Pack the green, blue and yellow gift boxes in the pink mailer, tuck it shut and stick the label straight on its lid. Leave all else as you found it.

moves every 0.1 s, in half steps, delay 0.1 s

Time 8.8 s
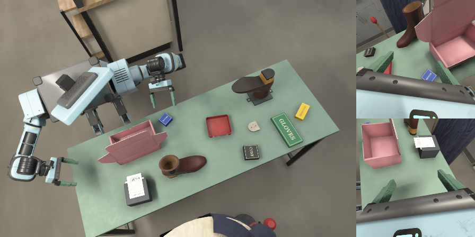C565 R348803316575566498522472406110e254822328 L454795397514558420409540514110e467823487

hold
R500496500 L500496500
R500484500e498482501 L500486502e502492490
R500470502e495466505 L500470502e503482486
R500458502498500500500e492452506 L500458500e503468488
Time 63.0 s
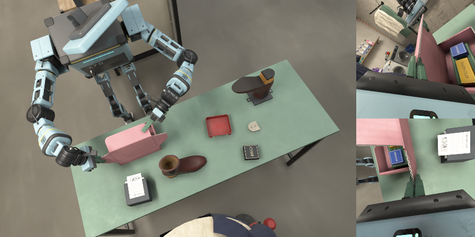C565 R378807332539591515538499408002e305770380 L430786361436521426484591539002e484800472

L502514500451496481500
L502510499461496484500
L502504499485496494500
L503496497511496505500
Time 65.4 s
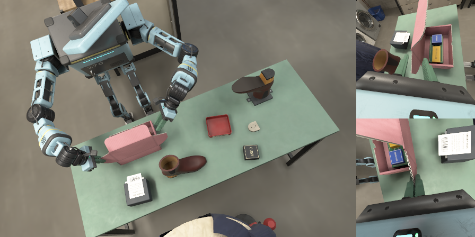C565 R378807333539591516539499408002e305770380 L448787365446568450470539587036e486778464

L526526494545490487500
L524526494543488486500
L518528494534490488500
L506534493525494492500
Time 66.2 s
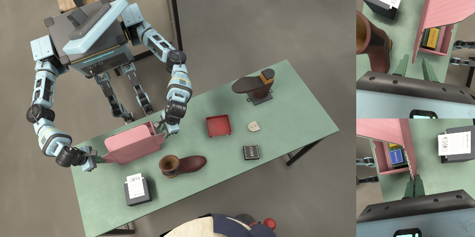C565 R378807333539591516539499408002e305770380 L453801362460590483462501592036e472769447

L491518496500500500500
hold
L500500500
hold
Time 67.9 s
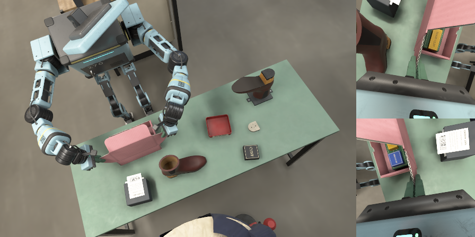C565 R378807334541591512529499404002e301771380 L451806362462590479454501589003e474773449

R499500520502548500500 L490500516502454500500e532500535
R499500518502550500500 L488500515502452500500
R501500519500550500500 L486500513500450500500
R503500519500550500500 L485500511500450500500
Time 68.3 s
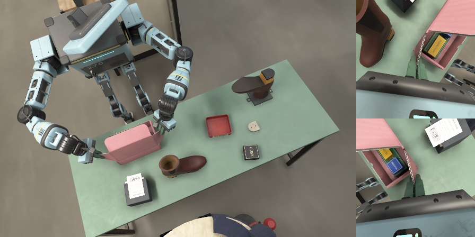C565 R378807338543590497494500400003e290772381 L449806365471590468427501568003e481773456

R506498518502550500500 L483500510502452500500
R508498518502548500500e498486500 L483500508502452500500
R510498517500548500500e502484499 L482500508502450500500
R510500517500550500500 L480500505500450500500
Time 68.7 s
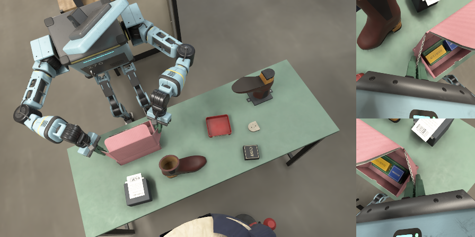C565 R378807342539590482459500409003e287771381 L445806368484590460407500538003e483773459

R513500516500550500500 L481502503500450500500
R513498514502548500500 L481500501502452500500
R515500512502548500500 L480500499502452500500
R515500512500550500500 L480500499500452500500
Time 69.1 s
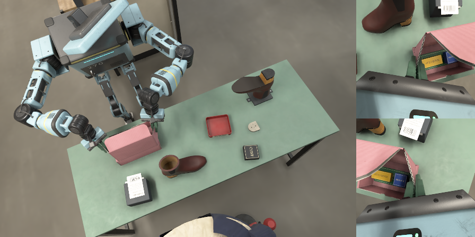C565 R381807345530590470429500430003e290769380 L441806368499590457400500502003e481772456

R515500512498546500500 L480502499498454500500
R514502512498544500500 L482502499498456500500
R511504513495538497500 L481506503494462499500
R508506517491532494500 L483508508488468497500
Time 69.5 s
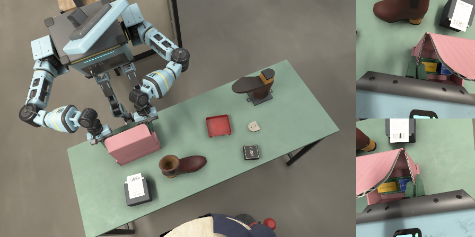C565 R384807348518590460409500459003e298768380 L437806368514590458405500467003e476771450

R503512521485522492500 L484514514484478498500
R498516522484512492500 L487518517481488495500
R494520523482504491500 L491524520479496493500
R490524522480500491500 L492528523479500493500
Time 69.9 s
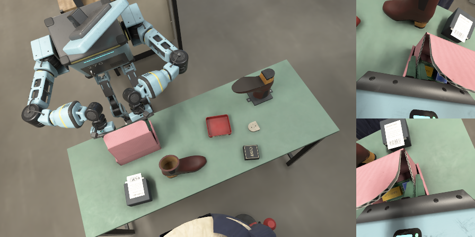C565 R385809352516584447403503475003e299770380 L433808371525583451413497452003e475773450

R490528522477496492500e475516502 L494532523479504493500e517518521
R489530520477494492500 L497534522480506491500
R489532518477492494500 L497536520480508489500
R490532516479492495500 L499536518480508489500
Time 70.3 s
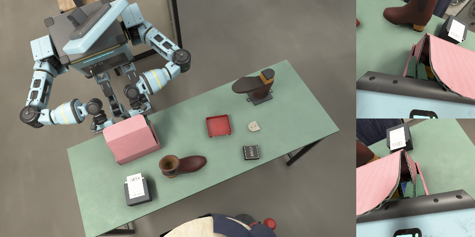C565 R383813356523571434404505472003e294774380 L432813375529571436411495454003e479777454

R491532512478492497500 L500536515480508489500
R493530511480494497508 L501536511483506487500
R494528509482494498500e493516502 L502532509486506488500e504504507
R494522507486496498500e496504501 L502528507490506491500e504484501
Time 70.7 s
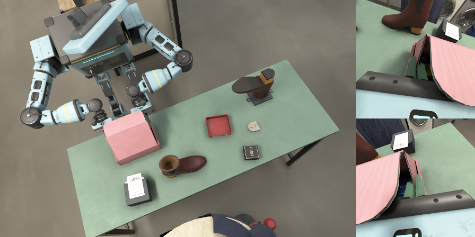C565 R381819359530557423406504466003e290780381 L431819379531557424409497460003e481783458

R497512503 L503516503495502495508e500484498
L502510500
hold
hold
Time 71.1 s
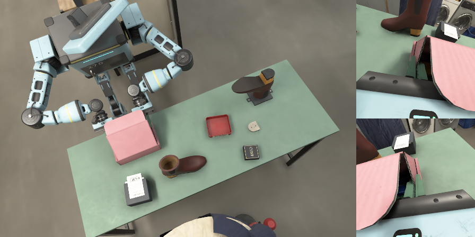C565 R380822360532551420407502464003e290780382 L431822380532551420407498462003e481780458

hold
hold
L502506500502500500515
hold
L500502498
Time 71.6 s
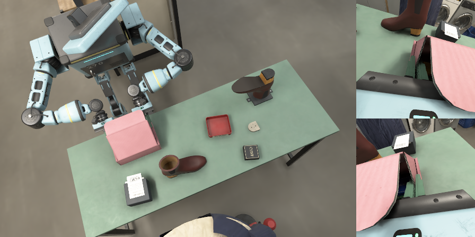C565 R380822360532551420407502464003e290780382 L431822380532551420407498462013e481781458

hold
L496494509
L491482527
L486472540502502499500
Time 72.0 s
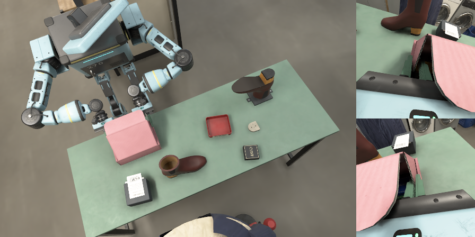C565 R380822360532552420407502464003e290780382 L431822381532551420407498462018e481781458

L480466546506506500500
L477462544511514499540e513464507
L477462533519524499540
L478464521525532498540
